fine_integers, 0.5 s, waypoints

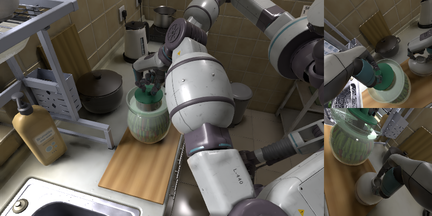R 641 -227 109, 1 -1 -100, 94 35 1, 21, tips 21 29 153, 23 87 155, 8 54 84. L 685 -27 253, 1 0 -100, -92 39 -1, 6, tips 22 -41 153, 24 -78 154, 9 -56 78. Base. Camera 659 536 707, -3 -72 -70, -100 2 3
64132,-22684,10936,17788,25757,-20,2078,2150,2889,15322,2268,8664,15482,844,5351,8423,68452,-2710,25300,-17288,26087,-138,599,2174,-4085,15256,2409,-7833,15450,905,-5617,7826,0,0,0

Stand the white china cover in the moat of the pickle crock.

64332,-22687,10736,17786,25753,66,590,2355,5317,14726,2636,6255,14868,844,5457,7995,68452,-2710,25700,-17384,26225,-35,0,2367,-6204,14525,2753,-5518,14655,909,-5521,7906,105,-2,1
